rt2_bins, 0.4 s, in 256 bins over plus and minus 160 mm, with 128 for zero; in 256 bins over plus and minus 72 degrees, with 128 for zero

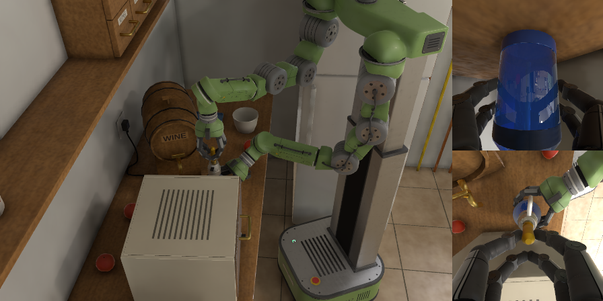R 589 57 282, 0 2 -100, -93 38 1, 12, tips 18 -13 146, 18 15 146, -18 5 145, -18 -5 145. L 581 42 84, 83 22 -51, -26 97 0, 79, tips 19 48 147, 18 -47 146, -18 -46 146, -18 46 146. Base. Camera 849 1197 1286, -20 -74 -65, -95 30 -4

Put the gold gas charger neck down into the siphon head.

0 127 128 129 128 128 128 255 128 128 128 128 128 128 128 128 128 128 128 128 128 128 128 128 128 128 124 128 128 128 128 128 128 128 128 128 128 128 128 128 128 128
